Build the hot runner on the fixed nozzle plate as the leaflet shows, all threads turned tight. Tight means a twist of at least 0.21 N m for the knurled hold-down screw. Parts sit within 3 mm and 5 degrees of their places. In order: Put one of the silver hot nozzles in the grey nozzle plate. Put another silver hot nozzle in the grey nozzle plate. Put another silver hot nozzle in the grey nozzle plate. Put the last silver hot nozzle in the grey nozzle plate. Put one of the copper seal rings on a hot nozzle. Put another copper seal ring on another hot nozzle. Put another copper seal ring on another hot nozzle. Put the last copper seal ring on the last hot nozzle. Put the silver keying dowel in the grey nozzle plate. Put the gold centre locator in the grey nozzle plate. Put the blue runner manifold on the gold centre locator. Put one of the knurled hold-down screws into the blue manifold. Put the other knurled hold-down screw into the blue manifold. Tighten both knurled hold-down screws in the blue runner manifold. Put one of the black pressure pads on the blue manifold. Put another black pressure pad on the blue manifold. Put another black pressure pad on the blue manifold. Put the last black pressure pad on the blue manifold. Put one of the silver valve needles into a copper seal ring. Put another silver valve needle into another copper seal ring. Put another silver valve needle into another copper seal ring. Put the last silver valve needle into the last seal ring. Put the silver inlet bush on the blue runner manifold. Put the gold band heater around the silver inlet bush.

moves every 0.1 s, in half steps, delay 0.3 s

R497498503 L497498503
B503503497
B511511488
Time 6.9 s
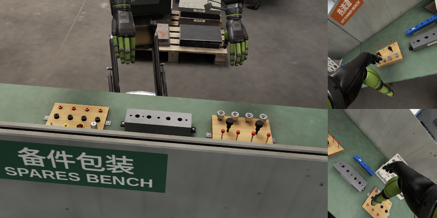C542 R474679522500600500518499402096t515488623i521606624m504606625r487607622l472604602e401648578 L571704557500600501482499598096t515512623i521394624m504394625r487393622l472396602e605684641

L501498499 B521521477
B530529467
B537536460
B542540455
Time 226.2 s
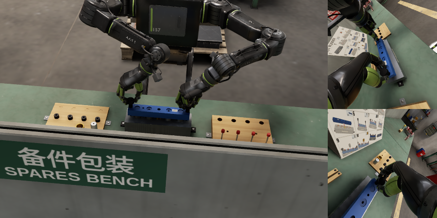C542 R475730514500600500400500495020t516530624i524564626m506564625r490543556l478541551e440665559 L530731510501600500600499492020t517471624i525436626m506437626r490457556l478458551e609688556

R500496503t502514496i498489497m500494498 Lt498487496i498509497m500508497
Rt502512496i498490497m500495498 Lt498487496m500507497
Rt502514496i498489497m500494498 Lt498488496i498508498
R500498503499498499500t501509498i499493498m500496499 L501498501501496499500t499492498i499505499m500505498
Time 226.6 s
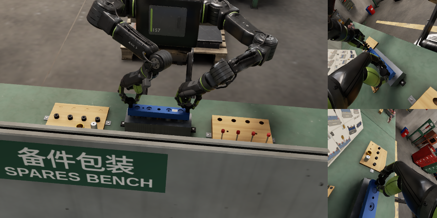C542 R475730514499600500403500526020t516530624i524565626m506564625r490543556l478541551e447665558 L530731510499600500592501461020t517471624i525436626m506437626r490457556l478458551e601690551

R500498503500492500500t500502500i500499500m500499500 L501498501501490499500t500499500i500501500m500501500
R500496503500478500500t500499500i500502500m500502500 L501500501501478499500t500502500i500499500m500499500
R500498503500458500500t500497500i500504500m500504500 L501500501501458499500t500504500i500496500m500497500
R499498501500438500500t500496500i500504500m500505500 L501500501501438499500t500505500i500495500m500494500r500501501l500501501
R499498501500420500500e458474519 L500498503503418500500t499504500i499496499m500494499r500501502e550480533
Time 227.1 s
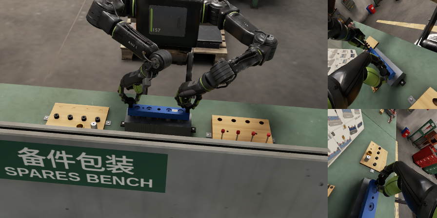C542 R475730514500600500403500524021t516529624i525565626m506565625r490543556l478541551e447665558 L530731510500600500593500464021t516471624i525435626m506436626r490457556l478458551e602690551

R497498503500410500500t500498500i500502500m500501500r500499502l500499501 L498496504501408501500t499502500m500497499r500502506l501502505e547460536
R496498504500412500500t499499500r500497503l501497503 L500496506500412500500i499500499r500501504l501501504
R497498503500418500500t499499500i499500499r500498506l500498505 L497498505500418500500i500501500m500501500r500502507l501502504
R499498501500422500500r500499504e439496527 L497498503500420500500l501502503
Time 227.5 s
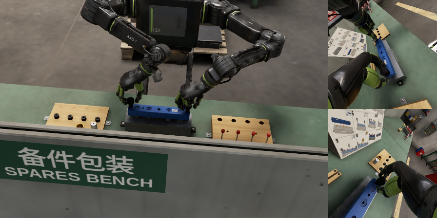C542 R476730514500600500402500479029t516525624i525569626m506570625r490543556l478541551e440661561 L530731509501600501600499507031t516476624i525430626m506430626r490458557l478459551e610688557

R497498503500422500500r500500503l500500503 L499498501500420500500r500501505l501501503e491458502
R497498503500420500500r500500502l500501503 L499498501500420500500
R497498503500416497500r500500502 L497496503500414500500e466468482
R497500503501410499500r500500502l501500502 L497498503500408500500l500499501
